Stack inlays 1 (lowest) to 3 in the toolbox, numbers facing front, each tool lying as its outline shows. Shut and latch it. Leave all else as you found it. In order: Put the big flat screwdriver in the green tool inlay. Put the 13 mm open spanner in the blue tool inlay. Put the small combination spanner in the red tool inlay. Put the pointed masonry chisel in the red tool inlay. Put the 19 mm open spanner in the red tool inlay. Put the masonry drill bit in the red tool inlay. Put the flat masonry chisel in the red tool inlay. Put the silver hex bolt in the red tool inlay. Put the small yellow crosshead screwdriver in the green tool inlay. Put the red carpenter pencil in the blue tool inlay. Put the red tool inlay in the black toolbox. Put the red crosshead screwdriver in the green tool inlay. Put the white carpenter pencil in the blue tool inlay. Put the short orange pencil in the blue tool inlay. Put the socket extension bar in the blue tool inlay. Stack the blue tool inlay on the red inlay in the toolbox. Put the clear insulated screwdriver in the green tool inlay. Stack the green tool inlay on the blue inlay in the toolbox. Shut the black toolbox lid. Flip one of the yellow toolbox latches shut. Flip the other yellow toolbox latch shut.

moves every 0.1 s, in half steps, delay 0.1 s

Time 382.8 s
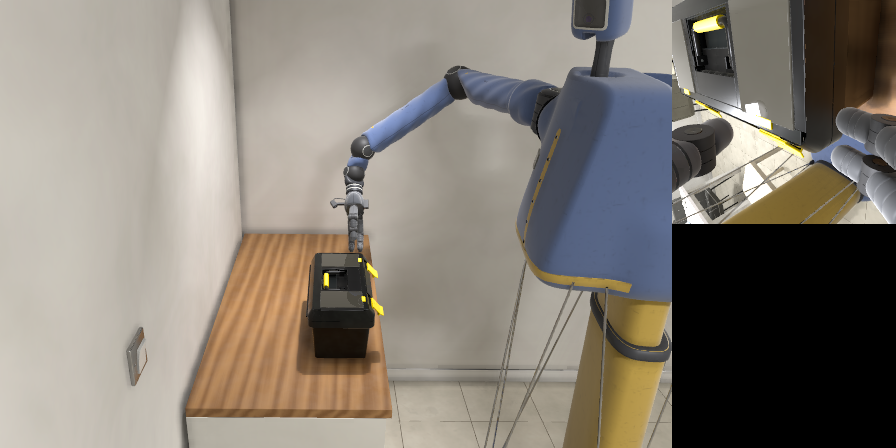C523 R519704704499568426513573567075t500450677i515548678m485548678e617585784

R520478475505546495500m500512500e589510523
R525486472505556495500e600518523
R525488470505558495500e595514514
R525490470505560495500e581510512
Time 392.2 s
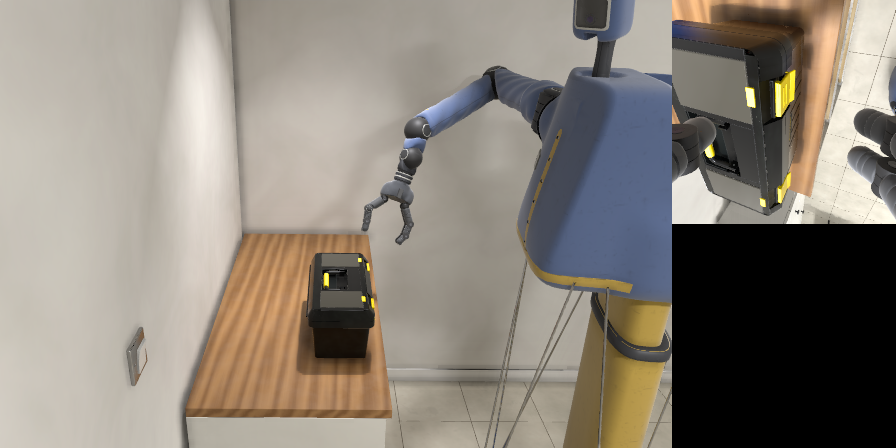C523 R542695694467588466594534495100t500438677i515560678m485561678e649586790

hold
hold
hold
hold
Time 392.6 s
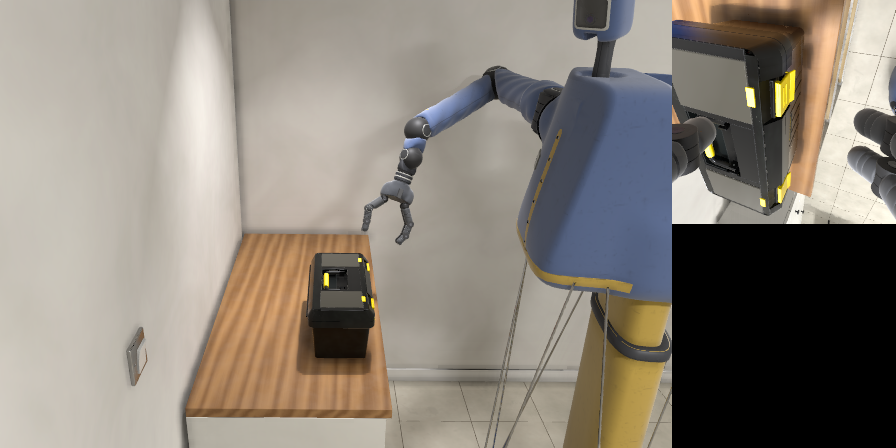C523 R542695694467588466594534495100t500438677i515560678m485561678e649586790

done
